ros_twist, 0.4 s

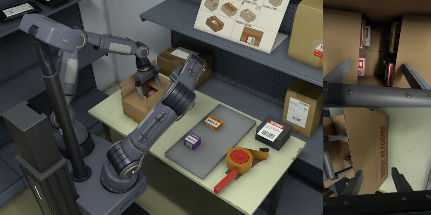R 486 -94 182, -4 50 -87, 6 -86 -50, 60. L 492 70 108, 1 -17 -98, -100 1 -1, 110. Base. Camera -490 -941 1218, 54 52 -66, 66 -75 -5

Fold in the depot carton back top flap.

right_twist: {linear: {x: -0.002, y: 0.103, z: -0.044}, angular: {x: 0.00, y: 0.00, z: -0.02}}
right_gripper: {position: 0.060}
left_twist: {linear: {x: -0.001, y: 0.000, z: 0.001}, angular: {x: 0.00, y: 0.00, z: 0.00}}
left_gripper: {position: 0.110}
cmd_vel: {linear: {x: 0.000, y: 0.000}, angular: {z: 0.000}}
